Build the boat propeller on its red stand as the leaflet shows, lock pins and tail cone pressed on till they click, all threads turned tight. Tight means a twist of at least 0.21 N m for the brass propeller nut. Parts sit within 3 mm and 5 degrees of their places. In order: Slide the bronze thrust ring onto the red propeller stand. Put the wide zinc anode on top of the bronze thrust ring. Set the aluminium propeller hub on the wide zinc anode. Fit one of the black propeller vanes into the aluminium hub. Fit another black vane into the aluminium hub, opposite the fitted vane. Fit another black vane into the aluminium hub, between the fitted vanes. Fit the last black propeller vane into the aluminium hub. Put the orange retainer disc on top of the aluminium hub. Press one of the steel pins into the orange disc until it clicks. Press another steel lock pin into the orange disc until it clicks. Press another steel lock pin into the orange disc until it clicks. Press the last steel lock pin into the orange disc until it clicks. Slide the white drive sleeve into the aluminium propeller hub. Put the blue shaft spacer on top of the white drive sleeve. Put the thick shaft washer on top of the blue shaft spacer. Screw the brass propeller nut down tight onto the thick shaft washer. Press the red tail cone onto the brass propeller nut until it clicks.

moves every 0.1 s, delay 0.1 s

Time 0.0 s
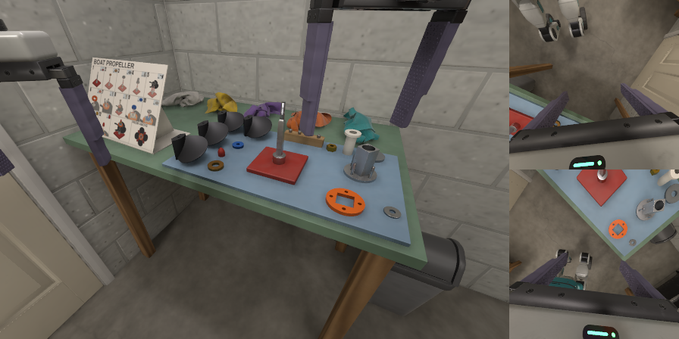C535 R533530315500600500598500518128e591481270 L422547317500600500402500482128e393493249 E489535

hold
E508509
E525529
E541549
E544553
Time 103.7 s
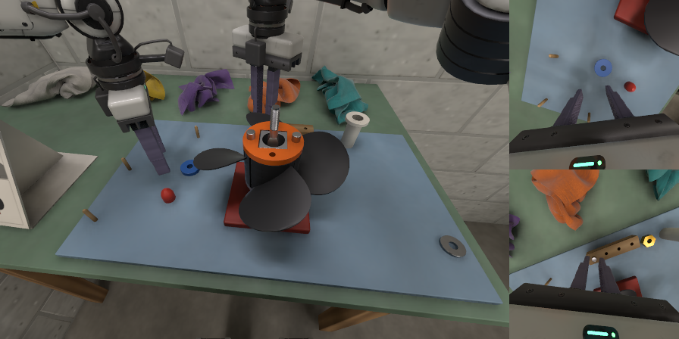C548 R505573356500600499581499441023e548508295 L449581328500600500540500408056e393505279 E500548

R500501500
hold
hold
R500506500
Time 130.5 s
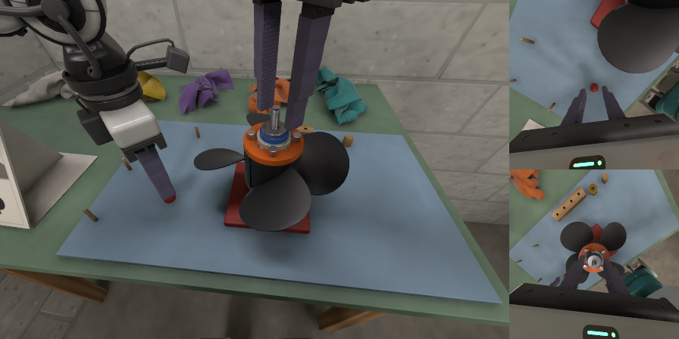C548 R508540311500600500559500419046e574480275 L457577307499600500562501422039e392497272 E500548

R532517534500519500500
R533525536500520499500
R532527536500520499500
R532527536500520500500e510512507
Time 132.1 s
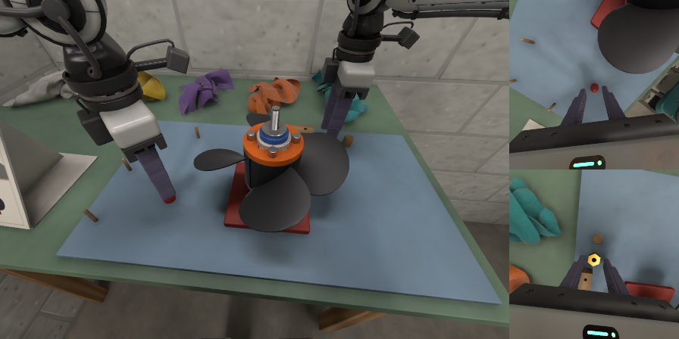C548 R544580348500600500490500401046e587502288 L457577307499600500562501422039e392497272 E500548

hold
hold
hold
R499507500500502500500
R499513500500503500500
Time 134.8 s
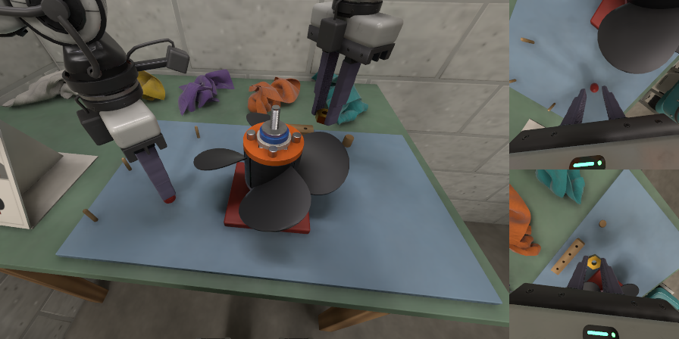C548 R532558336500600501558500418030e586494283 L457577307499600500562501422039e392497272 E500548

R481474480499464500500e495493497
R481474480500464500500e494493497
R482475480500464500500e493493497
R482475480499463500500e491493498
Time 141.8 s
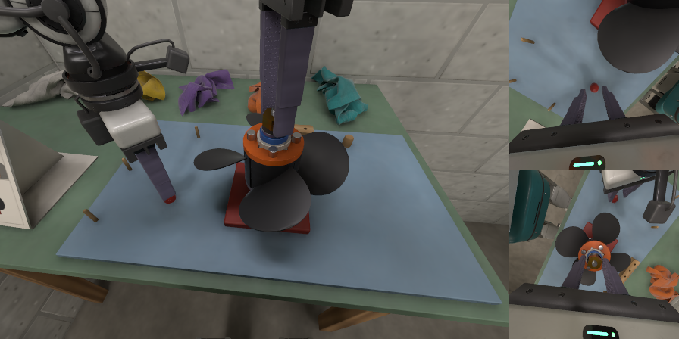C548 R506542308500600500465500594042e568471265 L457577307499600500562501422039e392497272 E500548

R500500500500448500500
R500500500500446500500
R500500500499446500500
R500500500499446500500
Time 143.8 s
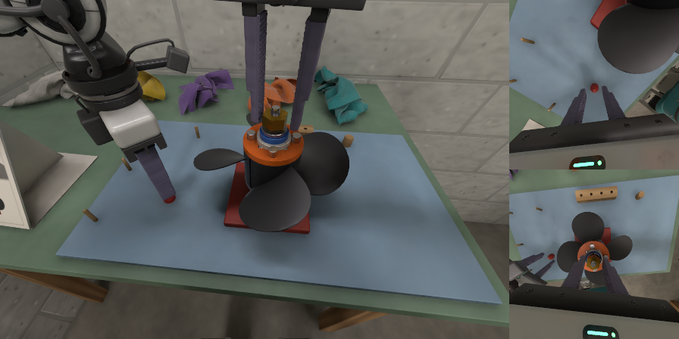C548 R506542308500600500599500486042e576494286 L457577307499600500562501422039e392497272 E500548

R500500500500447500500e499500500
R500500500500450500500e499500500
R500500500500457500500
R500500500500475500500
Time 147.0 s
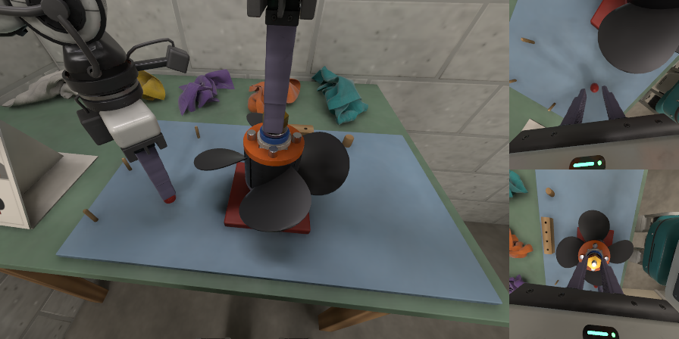C548 R506542308499600500473500404030e572477272 L457577307500600500562501422039e392497272 E500548

R502500499500555500500
R502500499500555500500
R502500499500555500500e496496494
R502500499499555500500e499500499
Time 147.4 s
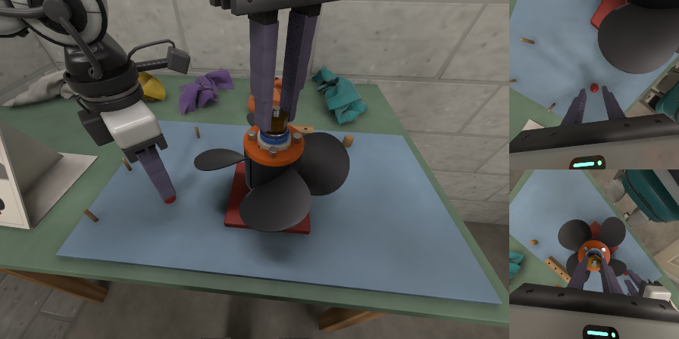C548 R506542308499600500411500454030e568471265 L457577307499600500562501422039e392497272 E500548

R502500498499555500500e499499499
R501500498500555500500e500500500
R501500498500555500500e501501502
R501500499500555500500e500501501
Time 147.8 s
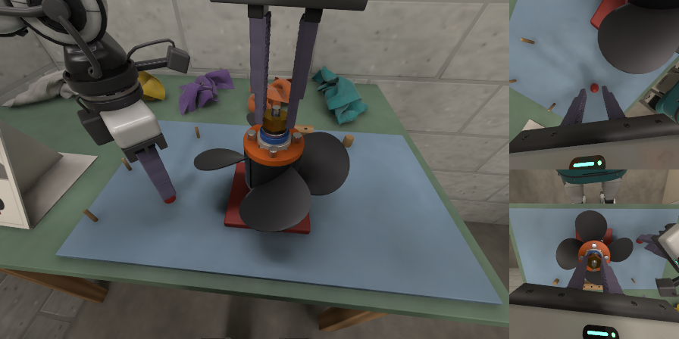C548 R506542308500600501406500535030e568471265 L457577307499600500562501422039e392497272 E500548

R501500499499554500500e498499499
R501500499500550500500e498499499
R501500499500543500512e499499499
R500500499499525500500
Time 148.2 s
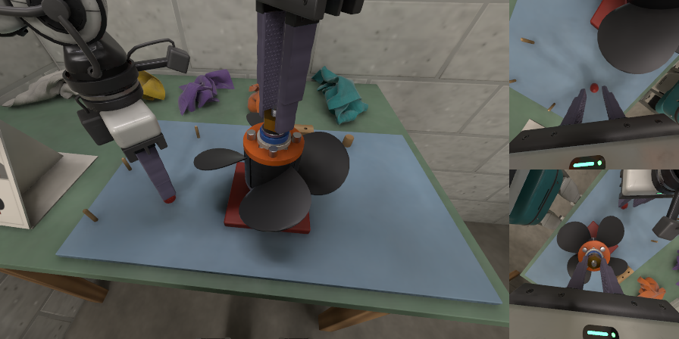C548 R506542308500600501467500594030e568471264 L457577307499600500562501422039e392497272 E500548

R500500499500508500500
R500500499500501500500
hold
hold
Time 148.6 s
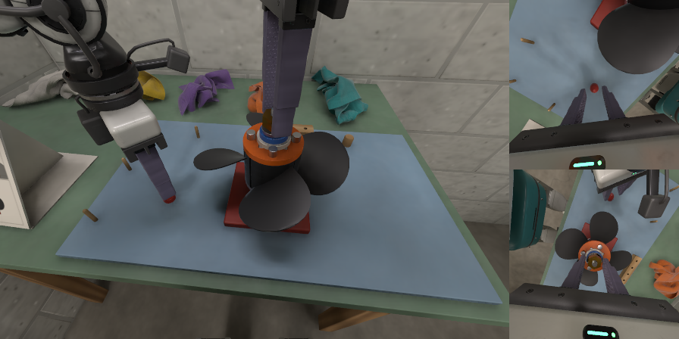C548 R506542308500600501481500598042e567471264 L457577307499600500562501422039e392497272 E500548

R500500500500497500500
R500500500500481500500
R500500500500464500500
R500500501500454500500
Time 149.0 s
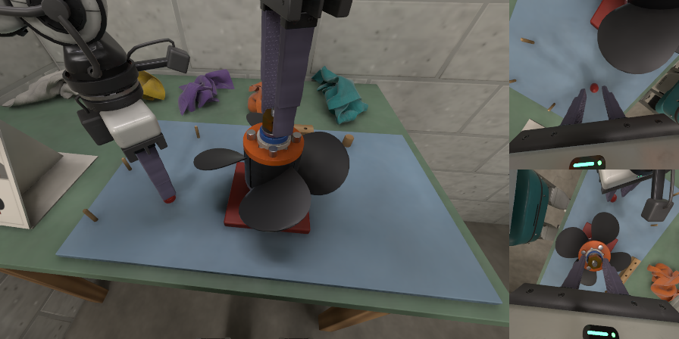C548 R506542308500600500469500595042e568471265 L457577307499600500562501422039e392497272 E500548

R500500500500448500500
R500500500500446500500
R500501500500446500500
R500500500500446500500
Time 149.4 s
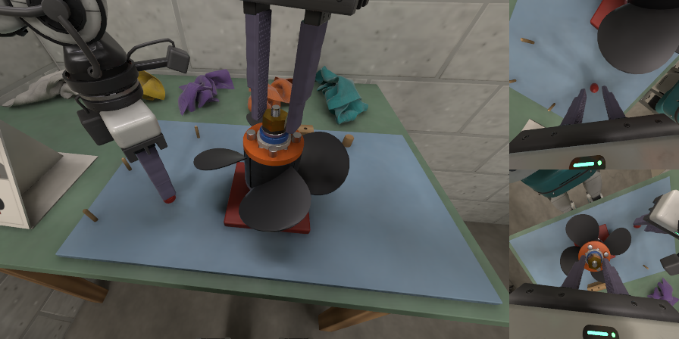C548 R506542308500600500408500538042e574479274 L457577307499600500562501422039e392497272 E500548

R500500500500446499500e504513513
R500500500500446500500
R500500500500446500500
R501501501500445500500e502513511
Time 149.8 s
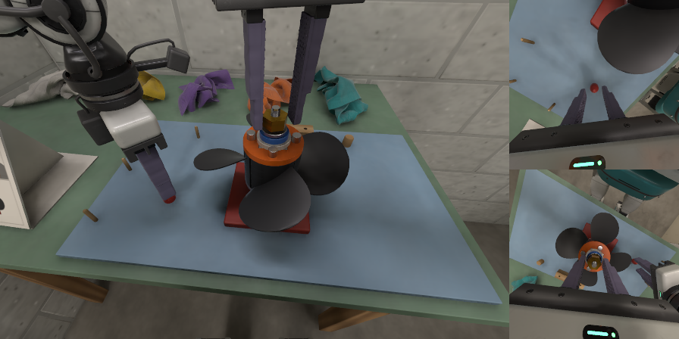C548 R506542308500600500409500458042e576486280 L457577307499600500562501422039e392497272 E500548

R500501500500445500500
R500500500500446500500
R500500500500446500500
R500500500500446499500
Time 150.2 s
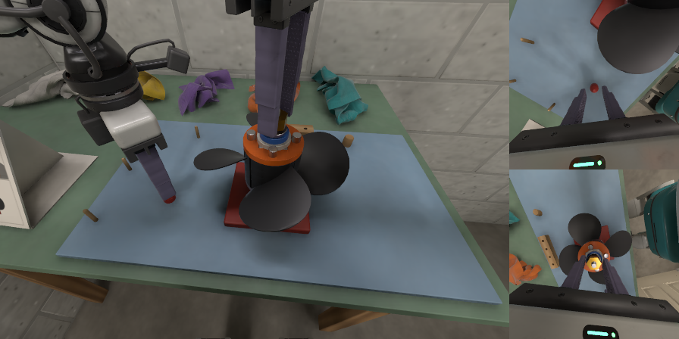C548 R506542308500600500470500404042e576492285 L457577307499600500562501422039e392497272 E500548

R500500500500446499500e498511508
R499500500499446500500e499502502
R500500500499446500500e499499500
R500500499500445500500e500499499
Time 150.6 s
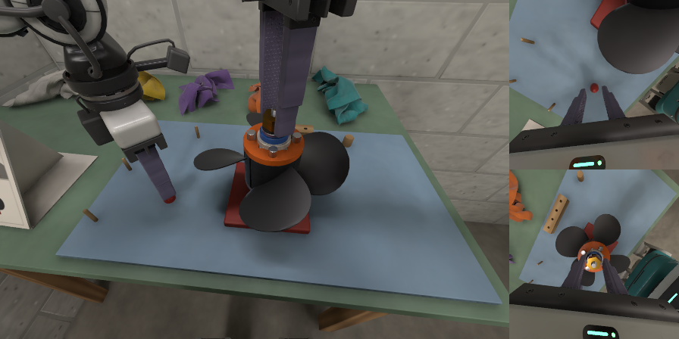C548 R506542308500600500541500409042e576495287 L457577307499600500562501422039e392497272 E500548

R500500499500445500500e500501500
R500500500500446500500e499500500
R500500501500446500500e499501501
R500500500500446500500e499500500
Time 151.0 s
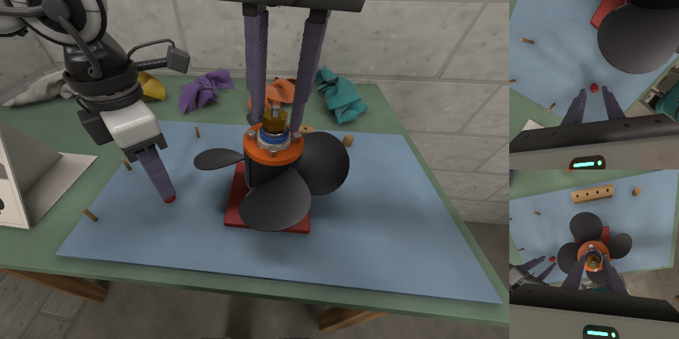C548 R506542308500600500598500479042e576495287 L457577307499600500562501422039e392497272 E500548

R500500500500446500500e500498499
R500500500500450500500e500498499
R500500500500457500500
R500500500500475500500
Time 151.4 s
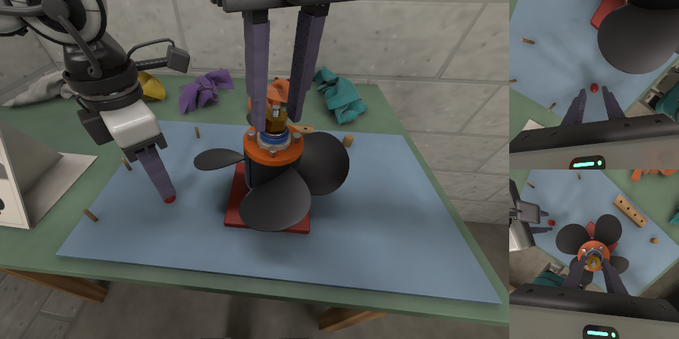C548 R506542308500600500588500547042e576494287 L457577307499600500562501422039e392497272 E500548

R500500500500492500500
hold
R500500500500500500460
R500500500500500500460
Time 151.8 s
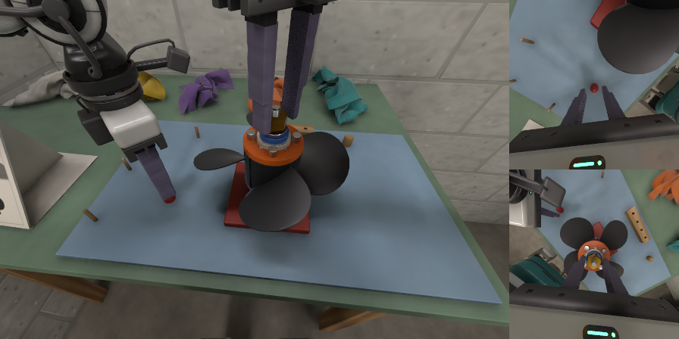C548 R506542308500600500575500566042e576496288 L457577307499600500562501422039e392497272 E500548

R500500500500500500460
hold
R500500500500500500468
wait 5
R500500500500519499500
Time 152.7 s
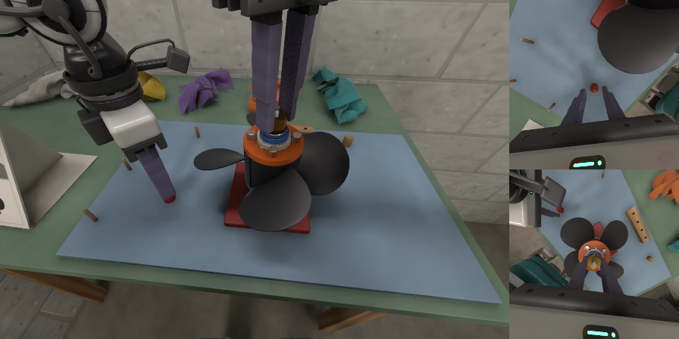C548 R506542308500600500575500566030e576496288 L457577307499600500562501422039e392497272 E500548

R500500500500538499500e500489492
R501500501500548500500
R501500501500552500500
R501500501500554499500e500485489
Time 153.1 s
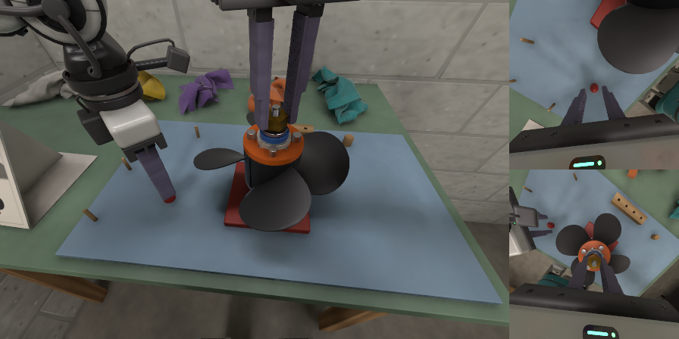C548 R506542308500600499597500524030e576492285 L457577307499600500562501422039e392497272 E500548

R501500501500554499500
R501500501500555499500
R502500501500555499500e498485487
R502500500500554499500
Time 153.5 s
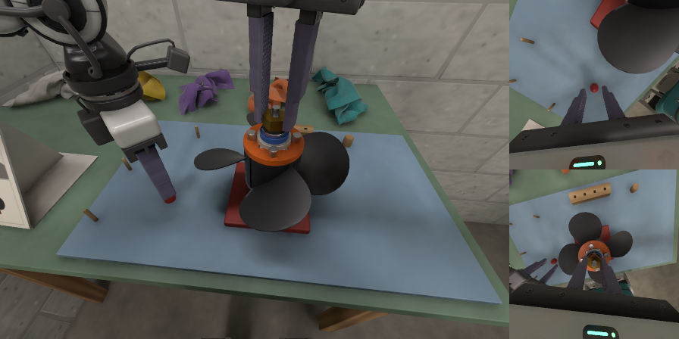C548 R506542308500600500583500445030e575487281 L457577307499600500562501422039e392497272 E500548

R502500500500554499500
R502500500500555499500e495485485
R502500500500555499500
R502500500500554499500e493485484
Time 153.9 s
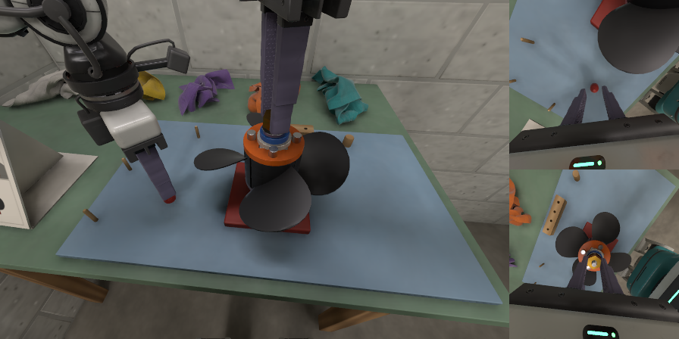C548 R506542308499600500505500400030e573479273 L457577307499600500562501422039e392497272 E500548

R503500499500554499500
R502500499500555499500e491485483
R502500499500555499500
R502500499500554500500
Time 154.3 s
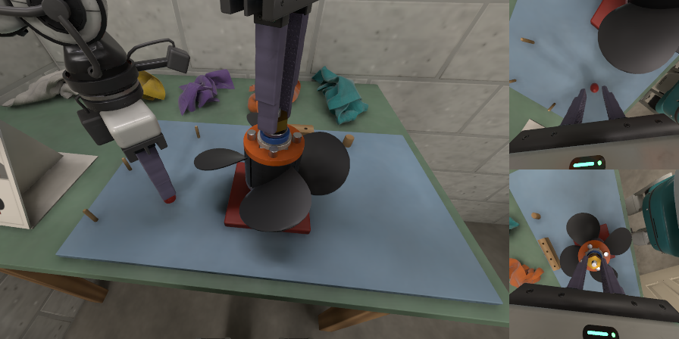C548 R506542308500600500437500422030e570474268 L457577307499600500562501422039e392497272 E500548

R502500499500554500500e497496494
R502500498499554500500e499500499
R502500498499554500500e500501501
R501500498499555500500e501501501
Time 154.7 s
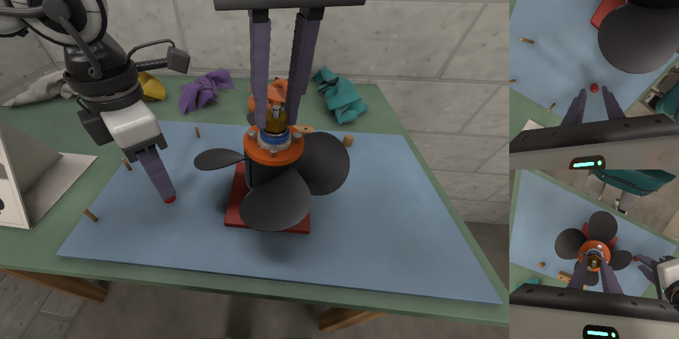C548 R506542308500600501400500504030e568471265 L457577307499600500562501422039e392497272 E500548

R501500498499555500500e500500501
R501500498500554500500e500500500
R501500498500553500500e501501502
R500500499500550500500e500500501
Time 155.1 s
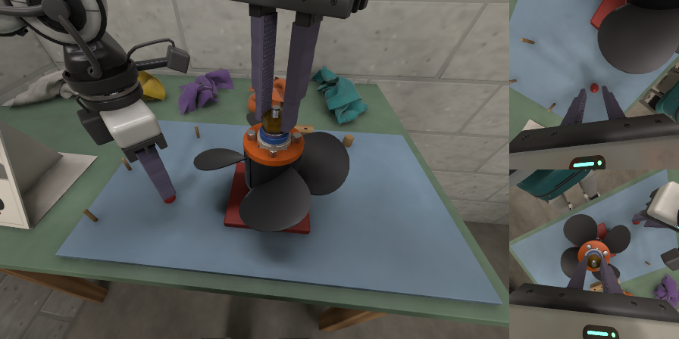C548 R506543308500600501428500570030e568471265 L457577307499600500562501422039e392497272 E500548

R500500499500543500512e501501502
R500500499500525500500
R500500499500508500500
hold
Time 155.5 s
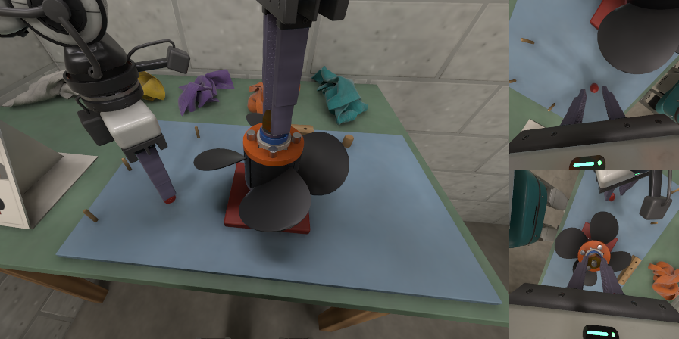C548 R506543308501600500481500598030e568472265 L457577307499600500562501422039e392497272 E500548

hold
hold
R500500500500497500500
R500500500500482500500
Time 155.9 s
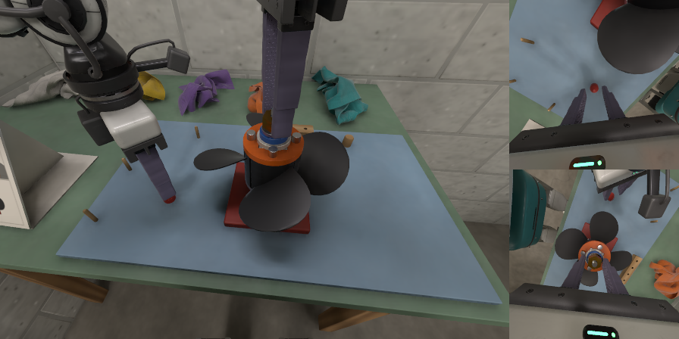C548 R506543308501600500481500598042e568471265 L457577307499600500562501422039e392497272 E500548

R500500500500464500500
R500501500499453500500
R500501500499448500500
R500500501500446500500
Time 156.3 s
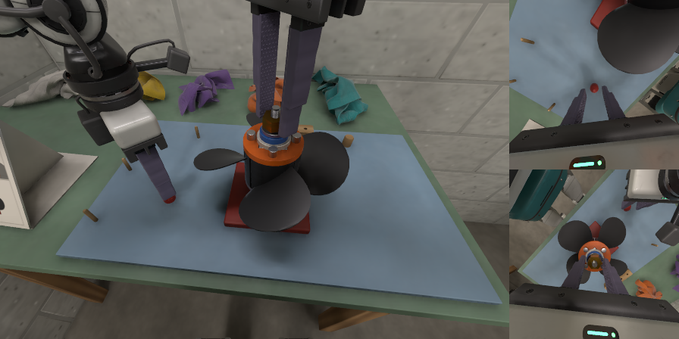C548 R506543308501600500431500572042e572477272 L457577307499600500562501422039e392497272 E500548

R500500500500446500500
R500500500500446500500
R500500500500446500500e505513511
R500500500500446500500
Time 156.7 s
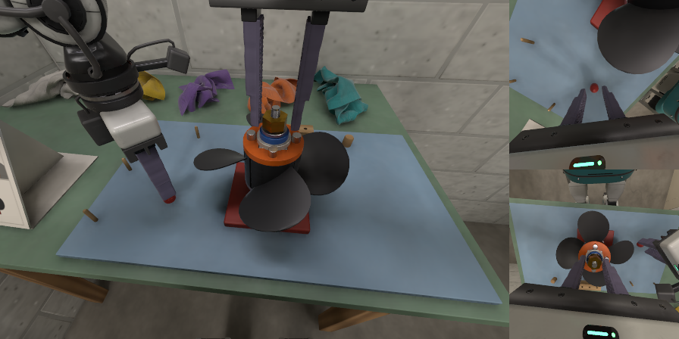C548 R506543308500600500400500508042e574482277 L457577307499600500562501422039e392497272 E500548

R500500500500446500500
R500500500499446500500
R500500500499445500500e501512510
R499500500500445500500
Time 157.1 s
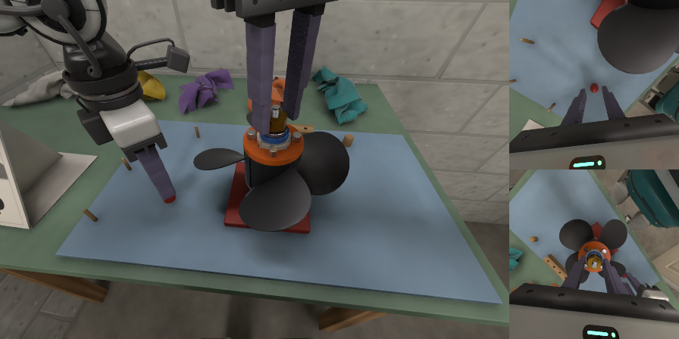C548 R506542308500600500434500425042e576489283 L457577307499600500562501422039e392497272 E500548

R500500500500446500500
R500501500500446500500
R500501500500446500500e499510507
R500500499500446500500e499501501
